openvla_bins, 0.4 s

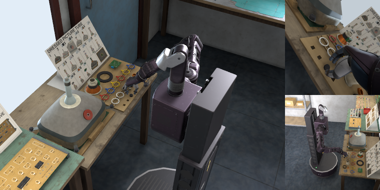R -66 -15 1916, -3 72 70, -99 -11 6, 29, tips 13 18 104, 20 61 106, 5 60 105, -8 34 56, -18 33 50. Base. Camera 2067, 3 -72 -70

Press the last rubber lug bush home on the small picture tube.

127 135 135 128 128 128 94 128 128 128 128 128 128 128 128 128 128 128 128 128 128 128 128 128 128
